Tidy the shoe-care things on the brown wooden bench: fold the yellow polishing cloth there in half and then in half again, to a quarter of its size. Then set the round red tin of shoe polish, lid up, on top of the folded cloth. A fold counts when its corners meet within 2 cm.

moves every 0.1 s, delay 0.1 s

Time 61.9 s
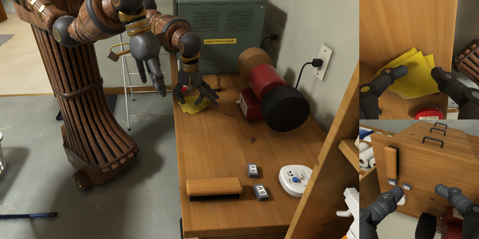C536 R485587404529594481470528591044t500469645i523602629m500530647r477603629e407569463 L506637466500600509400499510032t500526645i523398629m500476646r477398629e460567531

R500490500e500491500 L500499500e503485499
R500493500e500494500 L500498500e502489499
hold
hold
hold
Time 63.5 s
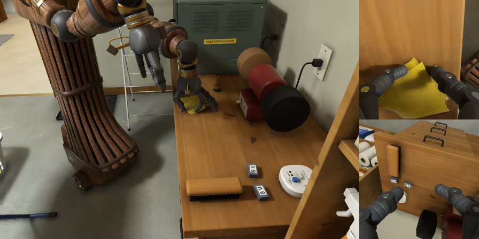C536 R485583404529594481470528591044t500469645i523602629m500530647r477603629e407564463 L507646466504600499401504512032t500526645i523398629m500476646r477398629e456573536

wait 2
L500502500
R500500500
Lt500497500m500503500
Lt500490500m500505500
hold
Lt500496500m500505500
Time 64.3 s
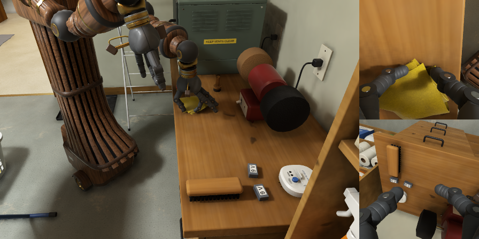C536 R485583404529594481470528591044t500469645i523602629m500530647r477603629e407565463 L507646465504600499401504512027t500523645i523398629m500478647r477398629e457573536

Lt500496500m500505500
Lm500505500
Lt500486495i500502502m500521491r500502502
Lt500472485i500505505m500540474r500506505
Lt500468480i500506505m500543467
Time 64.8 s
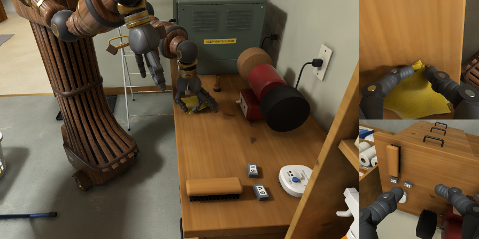C536 R485583404529594481470528591044t500469645i523602629m500530647r477603629e407565463 L507646465504600499401504512008t500514644i523398629m500488645r477398629e457573536

Lt500476487i500506505m500532479r500506505
Lt500482491i500506505m500525486r500506505
Lt500487495i500507505m500517492r500506505
Lt500493498i500507505m500509497r500507505
Lt500496499i500506504m500504499r500506504
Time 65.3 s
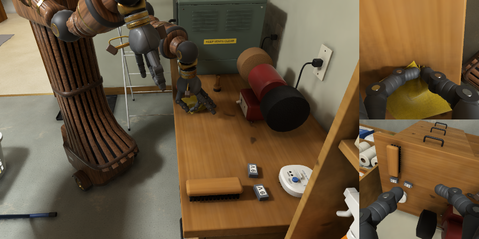C536 R485583404529594481470528591044t500469645i523602629m500530647r477603629e407565463 L507646466504600499401505512000t500510643i523407637m500493643r477407637e456573536

Lt500497500i500506504m500502500r500503502
Lt500498500i500503502m500500501
Lt500499500i500500499m500499501r500499499
Li500496497r500497498
Lm500499501r500496497
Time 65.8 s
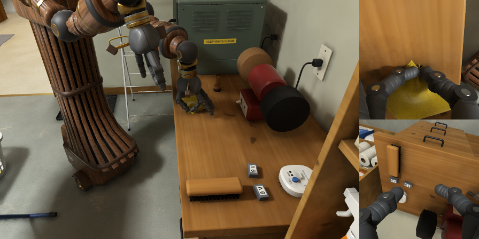C536 R485583404529594481470528591044t500469645i523602629m500530647r477603629e407565463 L507646466504600499401505512001t500510644i523414642m500492645r477411640e456573536

Lt500501501i500496497m500498501r500496497
L501501499i500496497r500496496
L503501497i500495496
L504501495i500495496m500498501r500496497
L503501495i500495497
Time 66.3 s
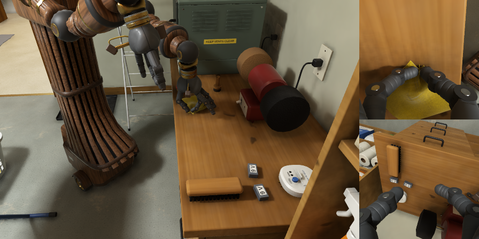C536 R485583404529594481470528591044t500469645i523602629m500530647r477603629e407565463 L507646465504600499401505512002t500510644i523408637m500491645r477407636e458571535

L502501498i500496498r500497498
L501501500
Li500498498r500498499
L501501500i500498498
hold
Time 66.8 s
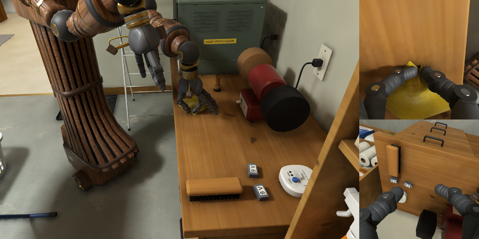C536 R485583404529594481470528591044t500469645i523602629m500530647r477603629e407565463 L508646464504600499401504512002t500511644i523402633m500490645r477402633e460566533

Lr500499499
hold
Lt500499500m500501500
Li500498498m500502500r500499499
Lt500498500i500499499r500500499
L500500501i500499499m500502499r500501500
L500499501i500499499
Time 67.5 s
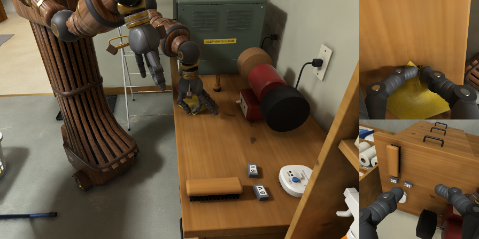C536 R485583404529594481470528591044t500469645i523602629m500530647r477603629e407565463 L508646463504600499401505512001t500510644i523404635m500491646r477403634e460565533

L500498500t500498499m500503499r500498499
L500497500
L500497500i500498498
Lr500499499
hold
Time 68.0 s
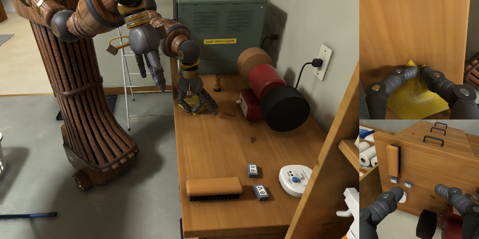C536 R485583404529594481470528591044t500469645i523602629m500530647r477603629e407565463 L508645464504600499401504512001t500510644i523407637m500491646r477404635e460567534

Lr500501501
Li500498498r500502501
Lt500501500m500501500r500501500
L500498500t500505500i500489492m500496500r500496496
Lt500508501i500490492m500493501r500492493
Lm500493501
Lm500495501
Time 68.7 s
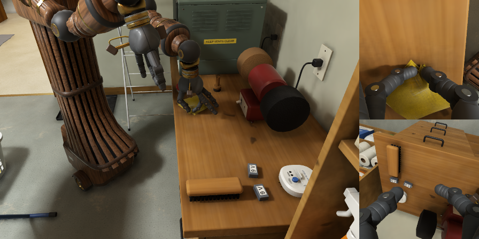C536 R485583404529594481470528591044t500469645i523602629m500530647r477603629e407565463 L508645463504600499401505512007t500513644i523405636m500488646r477402633e460567534

Li500497497
hold
Li500496497
hold
L500499501i500495496
L500497501i500496496
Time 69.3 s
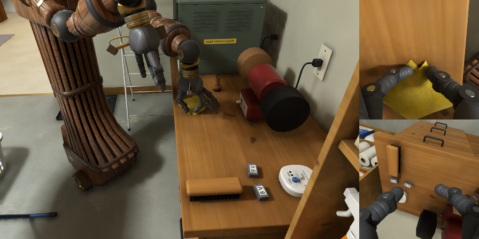C536 R485583404529594481470528591044t500469645i523602629m500530647r477603629e407565463 L508645463504600499401505512016t500518645i523403634m500484647r477399629e460567534

L499496501i500496496
L499494500
L500493500i500498498
L500494500
hold
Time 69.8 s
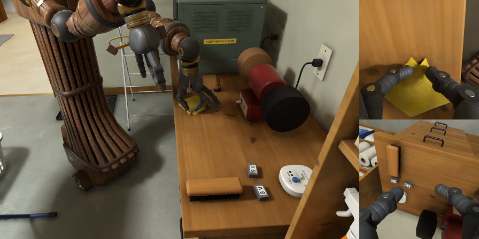C536 R485583404529594481470528591044t500469645i523602629m500530647r477603629e407565463 L508642464505600499401505512016t500518645i523402633m500484647r477399629e459569534

Li500497498
hold
Lt500503500i500496497m500497500
L501500500498505501500t500505500i500496496m500495500
L502501500497510503500m500496500
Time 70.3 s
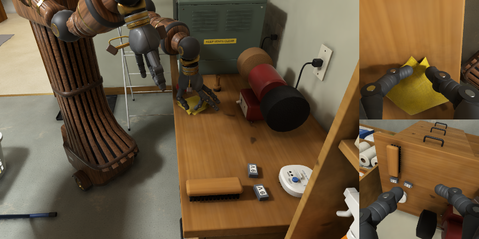C536 R485583404529594481470528591044t500469645i523602629m500530647r477603629e407565463 L508642464504600499401505512017t500518645i523400632m500483647r477399629e458569534

L503503501496512504500i500497497
L503502500495513505500i500497498
L502502500496513505500
L502502500496513504500i500497497
L501504500497508502500
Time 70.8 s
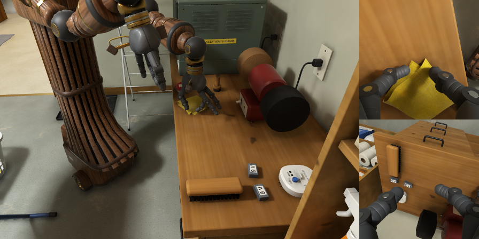C536 R485583404529594481470528591044t500469645i523602629m500530647r477603629e407565463 L509643463496600492406499534025t500522645i523399631m500479647r477399629e462569536

L500507500i500499499
L500507501
L500504501500500500500
L500502500
hold
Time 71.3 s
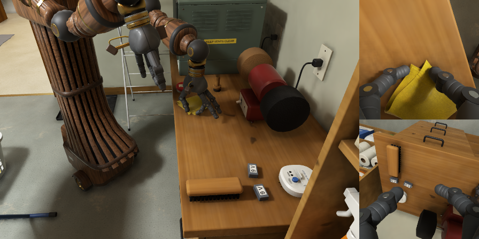C536 R485583404529594481470528591044t500469645i523602629m500530647r477603629e407565463 L510646463493599489409498541025t500523645i523397629m500479647r477399629e464567537

hold
Lt500496500m500503500r500499500
L500501501500500499500t500495500m500505500
Lt500495500m500505500
Lt500498499m500503499
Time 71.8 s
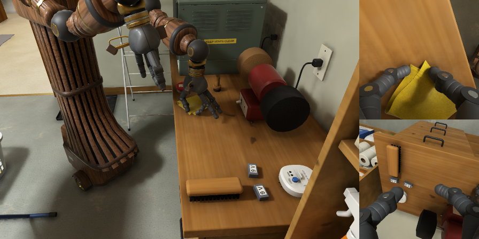C536 R485583404529594481470528591044t500469645i523602629m500530647r477603629e407565463 L510646463494599489409499541021t500521645i523397629m500481647r477397629e464567537

L500502500t500495499i500504504m500507498r500503502
Li500506505r500505504
Lt500496499i500506505r500506505
Lt500496499i500506505m500503499r500506505
Li500506505m500503499r500506505
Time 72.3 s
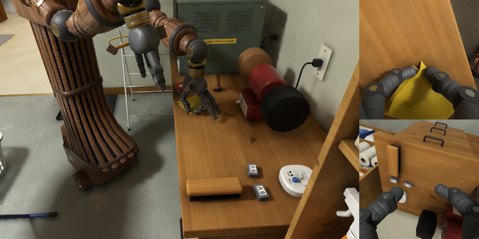C536 R485583404529594481470528591044t500469645i523602629m500530647r477603629e407565463 L510646463494599489409499541009t500516644i523402633m500489645r477402633e464567537

Lr500506504
Lt500498500i500501501
hold
Lr500503502
L500500500r500502501
L500499500i500499499
L500498500i500498499r500499500
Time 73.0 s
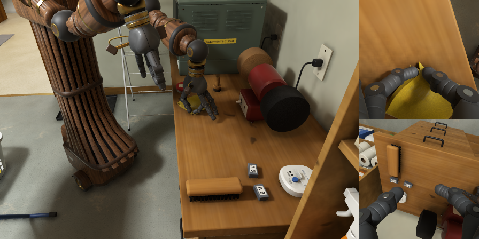C536 R485583404529594481470528591044t500469645i523602629m500530647r477603629e407565463 L510646463494599489409499541004t500513644i523406637m500491644r477411639e464567537

L500496500
Lr500499499
Lr500497498
Li500501500
Lr500499499
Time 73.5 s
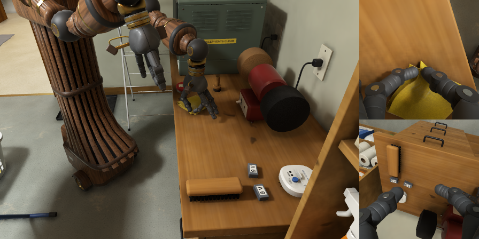C536 R485583404529594481470528591044t500469645i523602629m500530647r477603629e407565463 L510645463494599489409499541003t500512644i523405636m500491644r477408638e463568537

Lm500500501r500499499
Lt500504501i500498498m500495502r500497497
L500498500t500512501i500494495m500487502r500492494
L500497500t500516501i500493494m500482501r500491493
L499497500t500514501i500494496
L499495501i500497498r500497497
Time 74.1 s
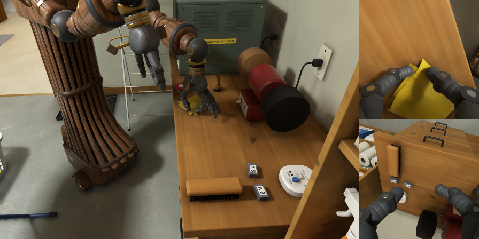C536 R485583404529594481470528591044t500469645i523602629m500530647r477603629e407565463 L510645463494599489409499541022t500521645i523402632m500481646r477400632e463568537

L500491501i500498498
L500485500i500499499r500499499
L499480500r500497497
L499476500
L500475500
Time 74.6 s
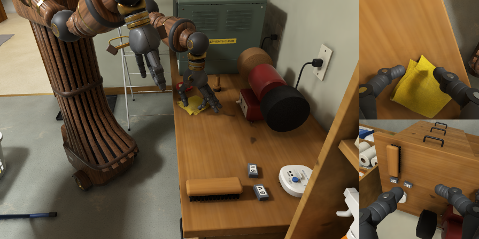C536 R485583404529594481470528591044t500469645i523602629m500530647r477603629e407565463 L510638463494599489409499541039t500529645i523397629m500473646r477400631e461571538

L500483501
hold
L500500500500500500500
hold
L501500502500502500500
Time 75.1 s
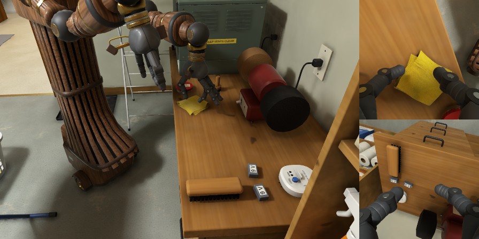C536 R485583404529594481470528591044t500469645i523602629m500530647r477603629e407565463 L510631463494599489409499541039t500529645i523397629m500472646r477399631e460572537

L503500509501512498500
L505501517503523496500
L506504521504529496500
L507506521503530496500
L507510521503529496500
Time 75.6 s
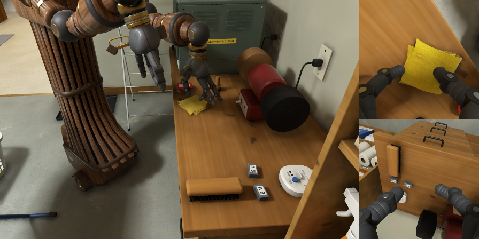C536 R485583404529594481470528591044t500469645i523602629m500530647r477603629e407565463 L512632470496600494425501566039t500529645i523397629m500472646r477399631e460576540

L507512520504527496500
L509515515503516498500
L512517509501505499500
L514511506
L514504506
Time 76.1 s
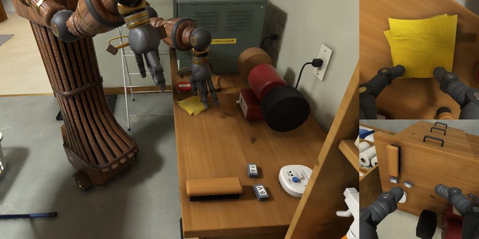C536 R485583404529594481470528591044t500469645i523602629m500530647r477603629e407565463 L516640479500600500455500589039t500529645i523397629m500472646r477399631e460580544

L512502506
L510503506
L510505505
L509507504
L506507503
